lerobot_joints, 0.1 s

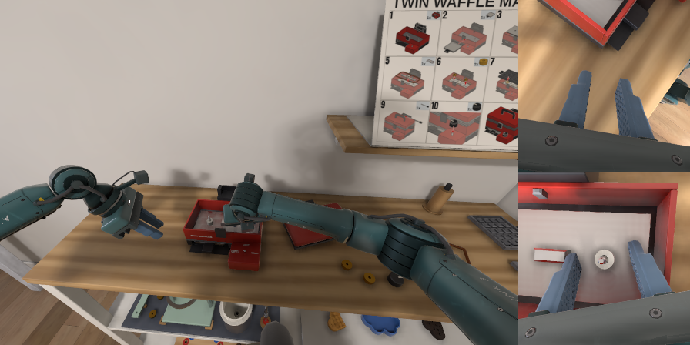R joints 65 5 -80 86 -141 82 64, 509 78 54, 45 12 -88, 25 -97 -1, 50. L joints 29 72 -31 112 -89 73 -38, 425 295 105, 19 -43 -88, -92 -40 0, 26. Torso joints 437. Base. Head 4 36. Camera 117 6 521, 81 6 -58, 7 -100 0
{"right_j1.pos": 64.6, "right_j2.pos": 5.0, "right_j3.pos": -80.5, "right_j4.pos": 85.7, "right_j5.pos": -140.8, "right_j6.pos": 81.6, "right_j7.pos": 64.3, "right_grip.pos": 45, "left_j1.pos": 28.9, "left_j2.pos": 71.5, "left_j3.pos": -30.8, "left_j4.pos": 112.0, "left_j5.pos": -88.6, "left_j6.pos": 72.7, "left_j7.pos": -37.9, "left_grip.pos": 24, "t1.pos": 437.2, "forward.pos": 0.0, "left.pos": 0.0, "turn_left.pos": 0.0, "pan.pos": 4.2, "tilt.pos": 35.6}

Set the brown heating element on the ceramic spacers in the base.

{"right_j1.pos": 66.9, "right_j2.pos": 4.6, "right_j3.pos": -78.6, "right_j4.pos": 88.3, "right_j5.pos": -139.8, "right_j6.pos": 86.4, "right_j7.pos": 67.0, "right_grip.pos": 45, "left_j1.pos": 28.9, "left_j2.pos": 71.5, "left_j3.pos": -30.8, "left_j4.pos": 111.9, "left_j5.pos": -88.6, "left_j6.pos": 72.7, "left_j7.pos": -37.9, "left_grip.pos": 24, "t1.pos": 437.3, "forward.pos": 0.1, "left.pos": 0.0, "turn_left.pos": 0.0, "pan.pos": 4.2, "tilt.pos": 35.7}
